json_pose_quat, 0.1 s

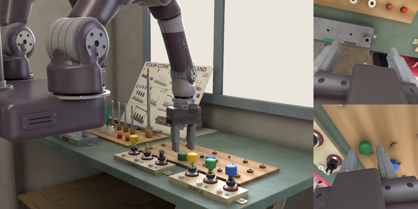R 461 -93 52, -1 0 -100, 97 -26 -1, 42. L 396 311 190, 0 0 -100, 0 -100 0, 94. Base. Camera -360 -944 385, 63 75 -17, 76 -65 -1
{"right": {"position": [0.461, -0.093, 0.052], "rotation": [0.003, -0.794, -0.608, 0.002], "gripper": 0.042}, "left": {"position": [0.396, 0.311, 0.190], "rotation": [0.000, 1.000, 0.000, -0.001], "gripper": 0.094}, "base": [0.000, 0.000, 0.000]}

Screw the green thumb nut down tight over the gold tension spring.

{"right": {"position": [0.459, -0.092, 0.037], "rotation": [0.003, -0.794, -0.608, 0.003]}}
